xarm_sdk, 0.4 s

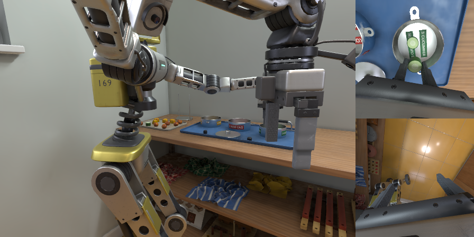R 376 -413 212, 0 0 -100, 0 -100 0, 110. L 592 323 80, 0 0 -100, 69 -72 0, 33. Base. Camera 239 -756 332, -10 97 -20, 99 10 -4
right.set_servo_cartesian([375.8, -413.2, 212.1, 180.0, 0.0, 0.0])
right.set_gripper_position(850)
left.set_servo_cartesian([591.8, 323.2, 79.9, 179.9, 0.2, 43.6])
left.set_gripper_position(256)
base.move(0.0, 0.0, 0.0)

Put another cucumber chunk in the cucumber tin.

right.set_servo_cartesian([376.1, -413.2, 212.0, 180.0, 0.0, 0.0])
left.set_servo_cartesian([594.1, 323.8, 30.4, 179.8, 0.1, 43.6])
left.set_gripper_position(251)
base.move(-0.3, -0.1, 0.0)
